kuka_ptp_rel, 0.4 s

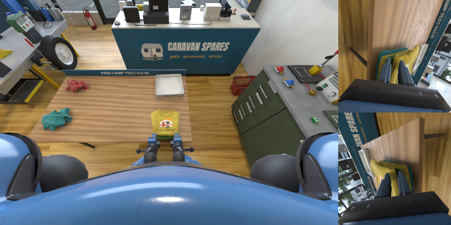R joints -57 -26 113 -46 -64 -22, 353 -54 88, 76 0 -65, -64 -3 -76, 22. L joints -49 -32 117 -44 -56 -23, 349 103 88, 76 0 -65, 64 3 76, 22. Torso joints 761. Base. Head 0 60. Camera 97 0 870, 50 0 -87, 0 -100 0

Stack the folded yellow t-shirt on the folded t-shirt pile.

R: PTP_REL {A1 5.97, A2 -0.40, A3 8.50, A4 10.17, A5 -5.36, A6 -11.93}
R: GRIP(26.1)
L: PTP_REL {A1 6.98, A2 -0.11, A3 8.20, A4 12.13, A5 -5.37, A6 -16.05}
L: GRIP(26.3)
